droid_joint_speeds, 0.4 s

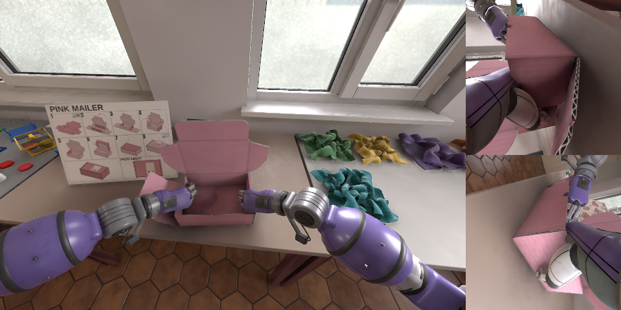R joints 43 42 -43 120 44 -45 -52, 458 -61 820, 62 5 -79, -1 100 6, 4, tips 14 39 122, 21 57 124, 4 59 124, -12 60 121. L joints 48 64 -55 117 27 -15 -36, 487 167 828, 80 1 -60, -4 100 -3, 0, tips 12 -41 123, 21 -53 125, 4 -53 124, -12 -53 121. Torso joints 420. Base. Head 0 43. Camera 171 0 1307, 73 0 -68, 0 -100 0

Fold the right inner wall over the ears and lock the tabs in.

[0.27, -0.02, -0.03, -0.01, 0.31, -0.36, 0.10, 1.00, -0.011, -0.067, 0.032, 0.000, 0.036, 0.015, -0.001, 0.020, 0.009, 0.000, 0.005, 0.001, -0.01, 0.00, 0.00, 0.00, 0.00, 0.00, 0.00, 1.00, 0.000, 0.000, 0.000, 0.000, 0.000, 0.000, 0.000, 0.000, 0.000, 0.000, 0.000, 0.000, 0.000, 0.000, 0.000, 0.000, 0.00, 0.00]
